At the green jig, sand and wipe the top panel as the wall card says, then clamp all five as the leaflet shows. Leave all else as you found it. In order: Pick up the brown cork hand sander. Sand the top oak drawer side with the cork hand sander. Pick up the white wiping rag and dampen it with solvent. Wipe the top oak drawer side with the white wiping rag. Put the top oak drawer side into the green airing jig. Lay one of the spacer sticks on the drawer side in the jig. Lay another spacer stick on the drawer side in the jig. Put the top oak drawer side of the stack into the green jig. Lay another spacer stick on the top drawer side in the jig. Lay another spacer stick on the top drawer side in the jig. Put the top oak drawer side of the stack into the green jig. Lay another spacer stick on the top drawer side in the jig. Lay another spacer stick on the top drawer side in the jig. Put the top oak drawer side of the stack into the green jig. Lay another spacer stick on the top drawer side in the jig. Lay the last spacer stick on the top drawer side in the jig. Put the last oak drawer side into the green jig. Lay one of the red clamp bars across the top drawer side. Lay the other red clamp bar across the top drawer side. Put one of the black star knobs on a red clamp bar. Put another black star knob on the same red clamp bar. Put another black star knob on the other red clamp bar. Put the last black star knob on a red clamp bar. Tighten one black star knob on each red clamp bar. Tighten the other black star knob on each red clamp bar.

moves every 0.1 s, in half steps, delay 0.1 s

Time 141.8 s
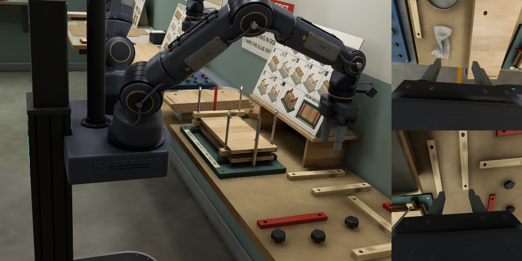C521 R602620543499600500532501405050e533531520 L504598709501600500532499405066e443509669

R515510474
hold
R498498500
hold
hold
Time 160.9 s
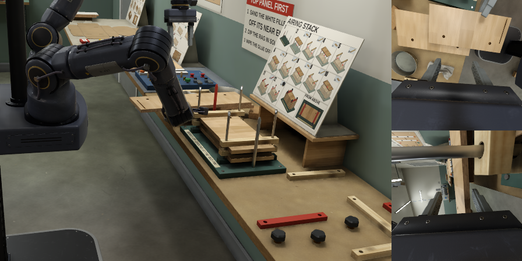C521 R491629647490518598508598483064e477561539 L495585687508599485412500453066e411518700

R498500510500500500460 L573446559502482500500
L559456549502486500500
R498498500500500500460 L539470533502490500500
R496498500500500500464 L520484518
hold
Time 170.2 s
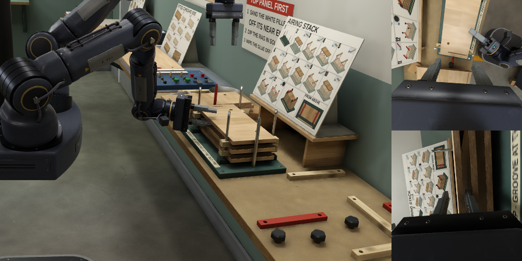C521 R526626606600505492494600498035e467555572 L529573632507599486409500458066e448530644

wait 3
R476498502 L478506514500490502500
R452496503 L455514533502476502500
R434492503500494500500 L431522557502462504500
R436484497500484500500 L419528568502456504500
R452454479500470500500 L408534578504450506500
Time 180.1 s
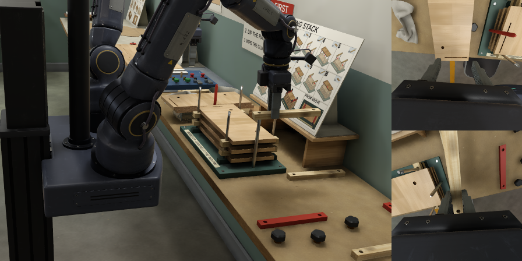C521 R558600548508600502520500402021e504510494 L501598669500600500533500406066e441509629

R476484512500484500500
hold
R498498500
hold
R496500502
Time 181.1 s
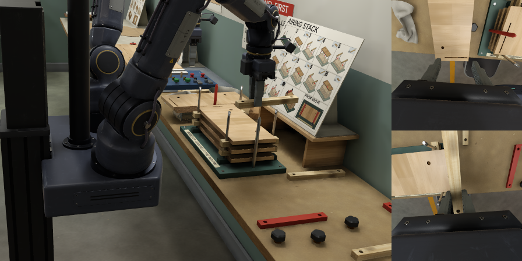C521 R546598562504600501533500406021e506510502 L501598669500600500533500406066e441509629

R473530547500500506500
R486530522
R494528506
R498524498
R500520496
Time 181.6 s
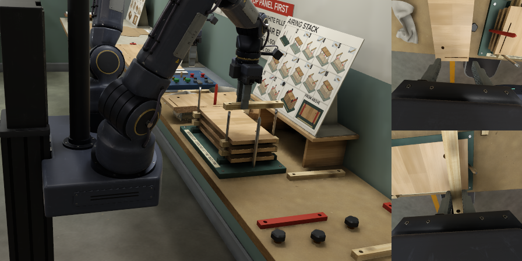C521 R541605571500600501533501406021e509512508 L501598669500600500533500405066e441509629

R500512496e512506502
Re510506500
hold
R498498498
R498502498
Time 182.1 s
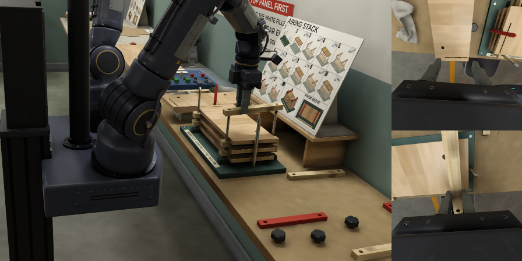C521 R542608571500600501533501406021e510513508 L501598669500600500533500406066e441509629

R498518498
R498538498
R498550498
R498556498
R498550498500500500500
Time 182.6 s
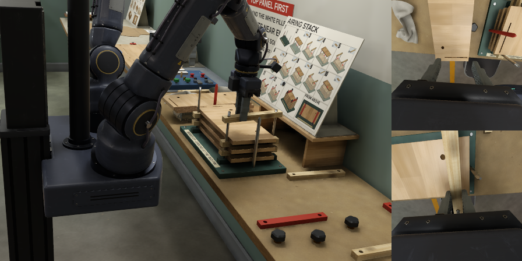C521 R542615571500600501533501406021e512514511 L501598669500600500533500406066e441509629

R498540498
R498528498
R498520498500500500515
R498512498
hold
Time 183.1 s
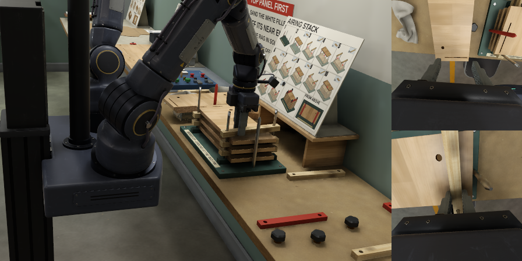C521 R542625571500600500533500406021e516517515 L501598669500600500533500406066e441509629

hold
hold
hold
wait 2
R500472498
R500440498
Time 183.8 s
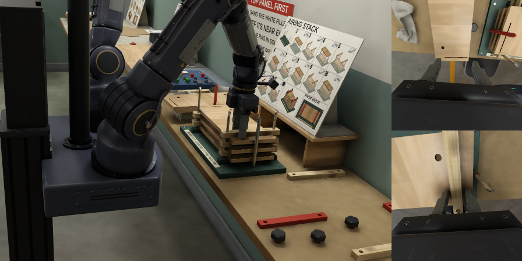C521 R541625571500600500533500406036e516518515 L501598669500600500533500406066e441509629

R498406498
R502394492
R523416462
R547460427
R566496399
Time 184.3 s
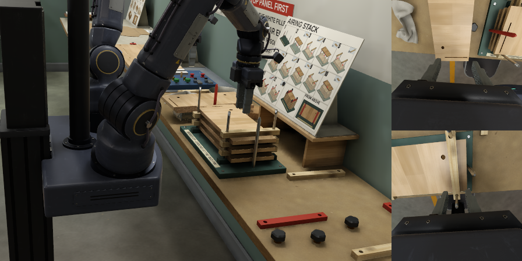C521 R545604566500600501533501406036e509512503 L501598669500600500533500406066e441509629

R570514393
R572520389
R570520393
R572520391
R570520393500500498514
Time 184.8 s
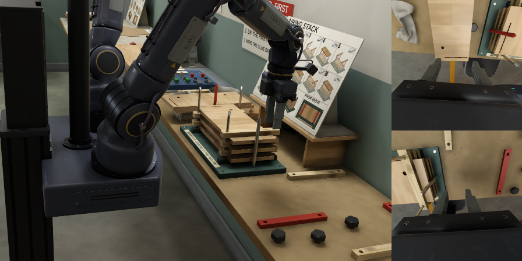C521 R562607542499600501533501406036e511513494 L501598669500600500533500406066e441509629

R572520391
R572520391498500500500
R570520395
R570520393
R570518393
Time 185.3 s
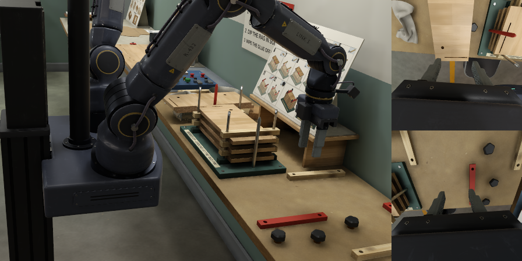C521 R581613514499600500533500406050e517518487 L501598669500600500533500406066e441509629

R572518393
R570520395
R568520395
R568518397
R562516407
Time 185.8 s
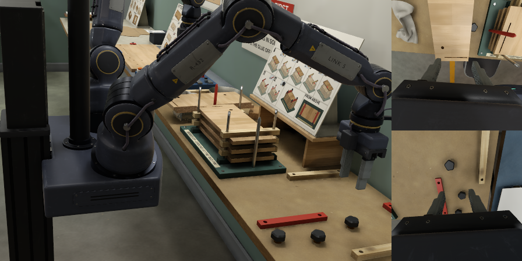C521 R602619483499600500533500406050e531532479 L501598669500600500533500406066e441509628

R550514425
R535510447
R516504476
R504500492
hold
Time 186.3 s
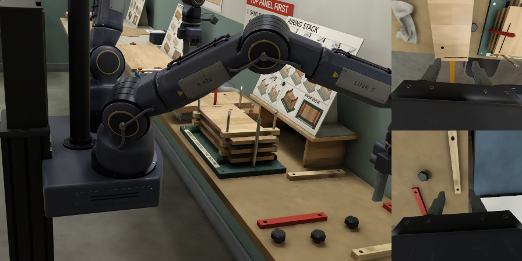C521 R612622469499600500533500406050e537541476 L501598668500600500533500406066e441509628

hold
hold
hold
R498496502
hold
hold
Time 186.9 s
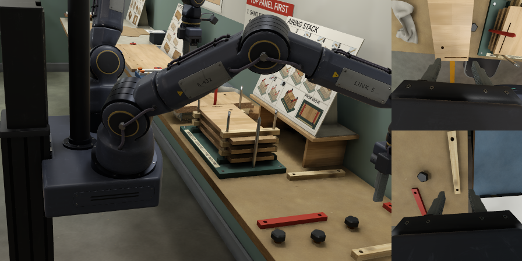C521 R612621469500600500533500406050e537541476 L501598669500600500533500406066e441509628

hold
R498522500500500498494
R498546500
R496572500
R496586500
R494584500
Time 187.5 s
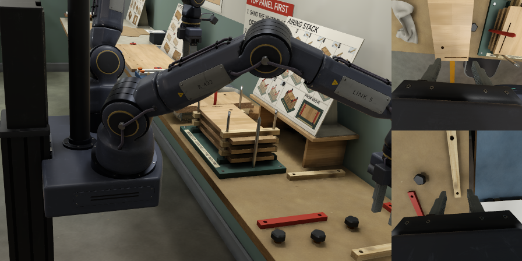C521 R612633469500600500533500406044e539546476 L501598669500600500533500406066e441509628

R496568500
R498554500e514532490
R498540500
R498528500
R498520502502500500460
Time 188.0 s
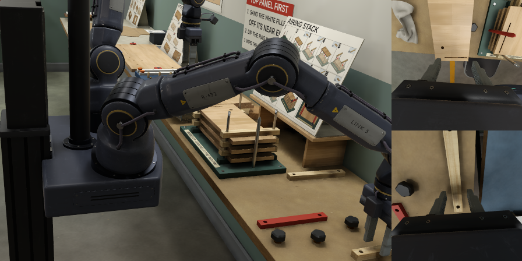C521 R611649469500600500533500406044e542552474 L501598668500600500533500406066e441509628

R498512500500500500460
R498504500500500500460
hold
R498498500500500500470
hold
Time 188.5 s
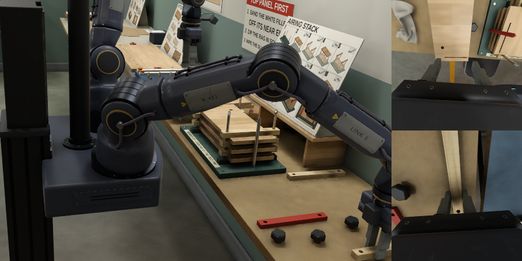C521 R611651469500600500533500406021e543554474 L501598669500600500533500406066e441509628

hold
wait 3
R498472500
R494446504
R475428526500500498500
R455428551
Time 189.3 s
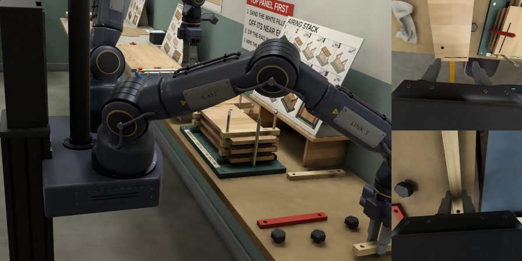C521 R611646470500600500533500406021e542551474 L501598668500600500533500406066e441509628

R435438573502500498500
R424450586
R418458588
R418458588500500498500
R418458590
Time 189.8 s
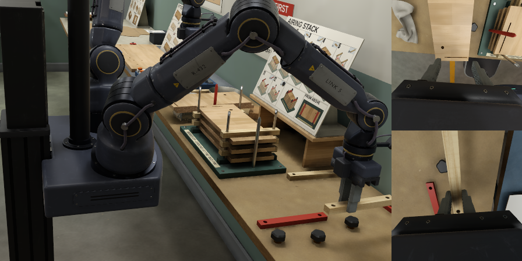C521 R593630490502600501533500406021e525526481 L501598669500600500533500406066e441509629

R422458590502500498500
R424456594
R430456595
R438456601500500498500
R446456605
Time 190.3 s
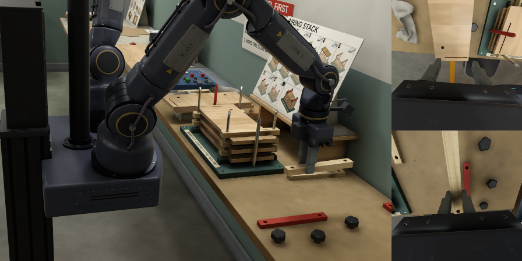C521 R574619514504600501533500406021e512515487 L501598669500600500533500406066e441509629

R456456609502500498500
R464456613
R474458613502500498500
R478456614
R480456616502500498500
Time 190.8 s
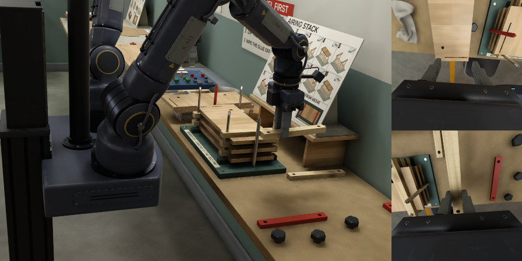C521 R565609541506600502533500405021e510513494 L501598669500600500533500406066e441509629

R480456614502500498500
R478458612502500498500
R480462604
R484470580500500498500
R489478556
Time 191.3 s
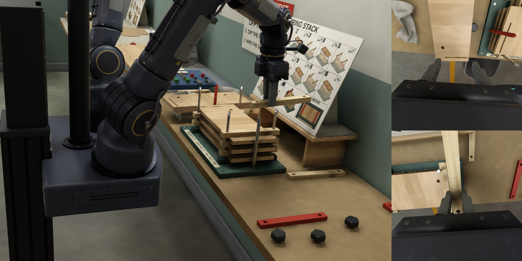C521 R559598572507600502532500405021e512514511 L501598669500600500533500406066e441509629

R495488526502500498500
R498494508
hold
hold
hold
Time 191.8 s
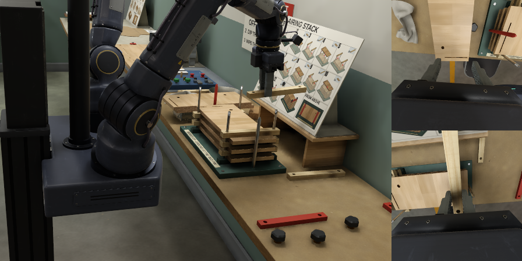C521 R558596578508600503532500405021e512515513 L501598669500600500533500406066e441509629

hold
R500500496
R500500494
hold
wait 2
B500501500
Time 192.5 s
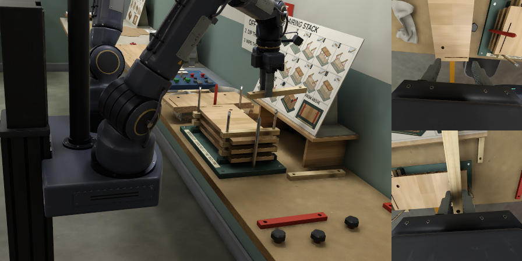C521 R559596577508600503532500405021e512515513 L501598669500600500533500406066e441509629

B497508500
B492520500
B487534500
B483546500
B480553501
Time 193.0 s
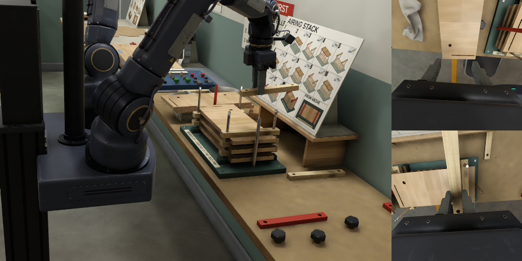C521 R552596585508600503532501405021e507514519 L494598677500600500533500405066e435509635

B479555501
B480554500
B483546500
B487535500
B493520500
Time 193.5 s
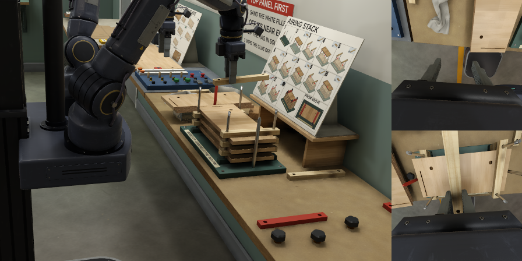C521 R533596609508600503533500405021e486515544 L475598701500600500533500406066e415509660

hold
hold
hold
hold
hold
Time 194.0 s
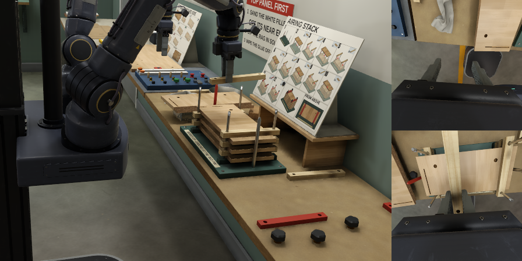C521 R532596610508600503532500405021e486515546 L475598701500600500533500405066e414509661

hold
hold
R488504520500500502500
R473508545498500506500
R461514569496500508500
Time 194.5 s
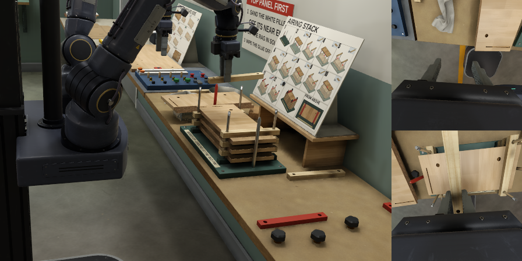C521 R530597613507600503532500405021e486515547 L474598701500600500533500406066e414509661

R456518579498500510500
R463524569498500508500
R475530546500500506500
R486530518
R494526504
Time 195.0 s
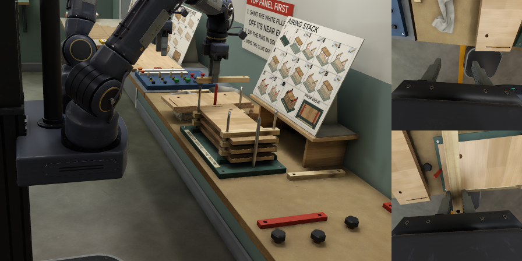C521 R522603629500600500533500405021e488521561 L474598702500600500533500406066e414509661

R498522498500500500500
R500520498
R500512498
hold
hold
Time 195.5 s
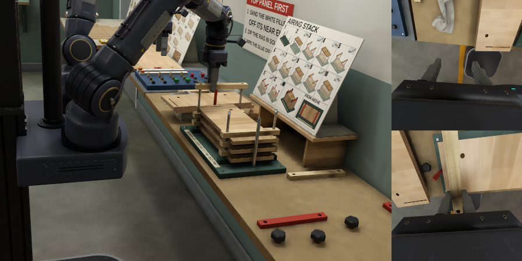C521 R522608630500600500533500405021e489523563 L474598702500600500533500406066e414509661

hold
R498518496
R498538496
R500552498
R500556498
R498550498
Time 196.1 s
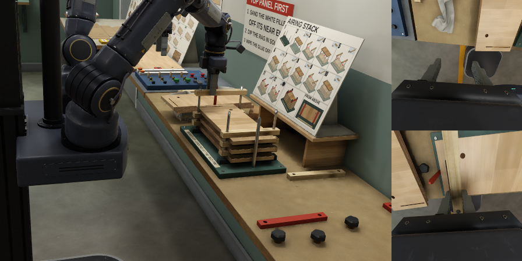C521 R522616629500600500532500405021e491525566 L474598702500600500533500406066e414509661

R498540496
R498528498
R500520498500500500515
R498512498
hold
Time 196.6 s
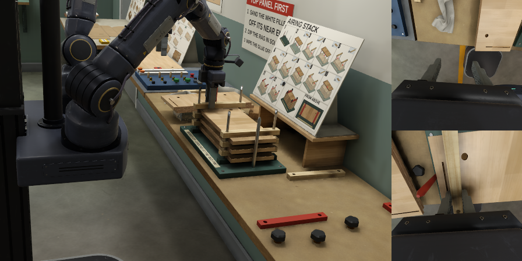C521 R522625629500600500533500405021e493528568 L474598702500600500533500406066e414509661

hold
hold
hold
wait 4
R498472498 L516502504500514498500
R498442498 L536506511498532496500
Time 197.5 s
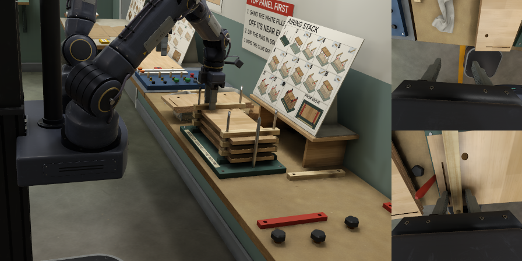C521 R522626629500600500533500405036e493528568 L474598702500600500533500406066e414509661

R500412498 L556512517498548492500
R502400500504502498500 L568516521498560490500
R512424512518508494500 L577518526498568490500
R522468524532514491528 L579516526498570490500
R531502533544520487500 L583518528498572488500
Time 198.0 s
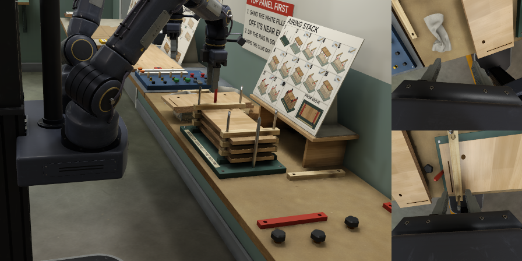C521 R523606631502600505530504405036e488521562 L489602707506600497490497401066e426513667

R533518535550524485500 L579516526498570488500
R531516529554526487500 L575516526498568488500
R530508523556526487500 L570514523498564490500
R524494516554524489500 L554512517498550492500
R520484508556524489500 L538508511500536494500
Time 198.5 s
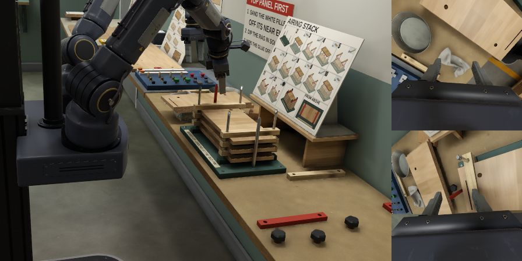C521 R531609639518587545514543411064e489518552 L510607714510599489433498425066e441526678

R516474498556524491500 L518502504500518496500
R512466490556524493500
R508456480558524493500
R507448472556524493500e513504452
R501440460556522495500e509504454
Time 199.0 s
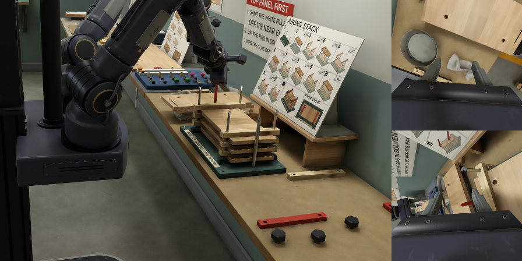C521 R535601638539550577501584445064e491517538 L515608716511598486422500438066e445530681

R497436452556522495500
R493434444556520493500
R489432438554520493500
R489444446542516495500
R491458458530510497500
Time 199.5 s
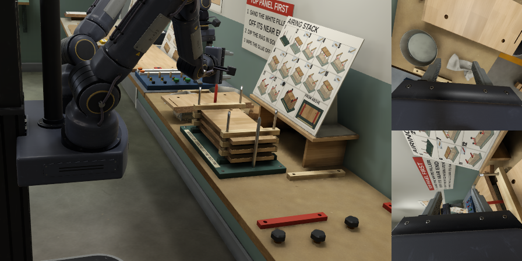C521 R534584625556509583499599490064e492518528 L515608716511598486422500438066e445530681

R494478478518506496500
R498492492 L500500498
hold
hold
R498498498
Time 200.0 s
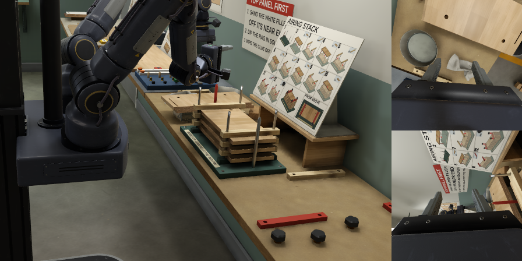C521 R534581621559499581500600501064e492518527 L515608716511598486422500438066e445531681

hold
L498496498
hold
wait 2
B497502496
B488509486
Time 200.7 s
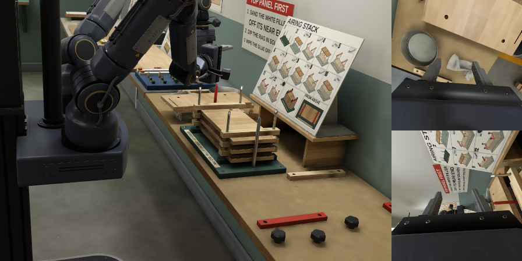C521 R534581620559499581500600501064e492518527 L515608716511598486422500438066e445530681

B476518471
L492496498 B464527457
L492496500 B458533448
B455535445
B456534446
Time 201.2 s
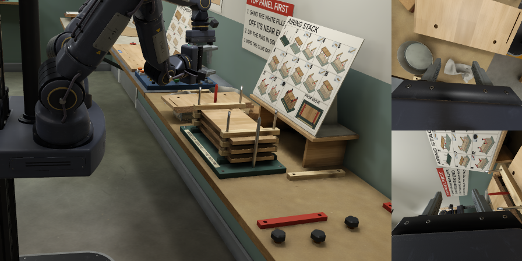C521 R519580611569499572501600501064e470518524 L514607707509598485414500449066e441530682

B461530453
B470523462
B483513478
hold
hold
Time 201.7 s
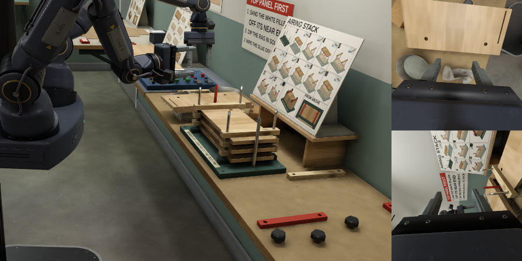C521 R505581603578499562501600500064e441518524 L512608700507598484408500461066e436531685

hold
hold
hold
hold
hold
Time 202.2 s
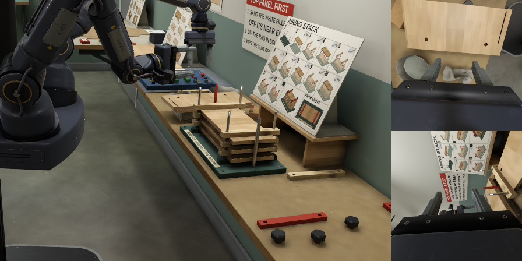C521 R505581603578499562500600500064e441518524 L512608700507598484408500460066e436530685

R490518508498494498500 L508516488504500502500
R482542522496486498500 L520536476510500504500
R473566535496474496500 L537560463514500506500
R465578547496466496500 L545570457518500506500
R457582555498460496500 L543570457518500506500
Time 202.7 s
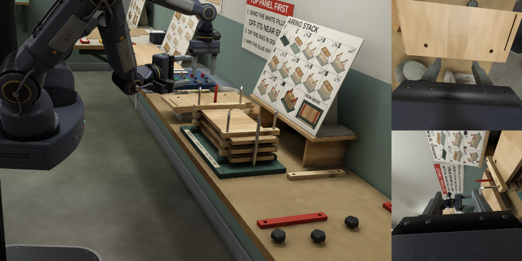C521 R501591609569499572503600498064e448523525 L518617695503600491408500460066e442533682

R453576561500454498500 L535564463516500504500
R455572559502452500500e560570517 L520556476
R459568559500452500500 L508550490504498500500
R467566555496454500500 L498538500
R477566548490456502500 L494526496500500500500
